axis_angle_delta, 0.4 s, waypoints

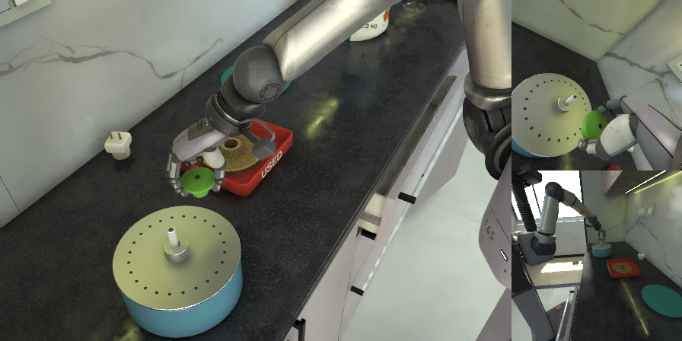R 532 -125 1000, 1 1 -100, 100 -1 1, 31, tips 13 15 104, 20 61 105, 5 56 105, -8 36 47. Base. Camera 467 378 1492, -3 -73 -68, -100 7 -3

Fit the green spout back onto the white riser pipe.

position: 4.2 5.5 1.4; rotation: 0.16 -0.06 0.99 4.4; gripper: 1.5; thumb: 0.1 1.4 -0.2; index: -0.1 -0.8 -0.1; middle: 0.0 -0.5 -0.2; ring: 0.0 0.0 0.0
base: 0.0 0.0 0.0
